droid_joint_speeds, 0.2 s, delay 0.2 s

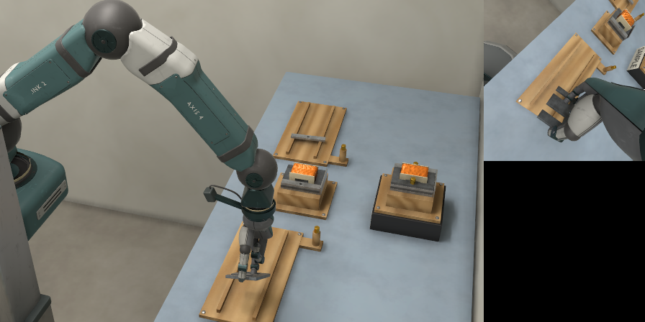R joints 81 44 98 35 -77, 105 -496 103, -59 1 -80, 80 -8 -59, 38, tips 15 12 125, 15 86 125, 7 45 63. Torso joints 739. Base. Camera -872 -790 1082, 78 25 -57, 30 -96 0

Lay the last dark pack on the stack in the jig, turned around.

[0.08, -0.17, 0.37, -0.67, 1.11, 0.76, 0.000, 0.000, 0.000, 0.000, 0.000, 0.000, 0.000, 0.000, 0.000, 0.000, 0.000, 0.000, 0.00]
